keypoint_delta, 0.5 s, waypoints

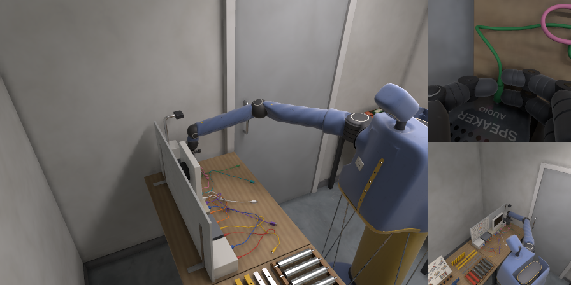R -230 1355 1709, -22 94 25, 42 32 -85, 3, tips 0 -14 158, 15 11 159, -15 12 160. Base. Camera 1389, -2 56 83, 100 3 0

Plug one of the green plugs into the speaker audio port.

R493500498503500496499498503t500515490i500488493m500486491 B500500500
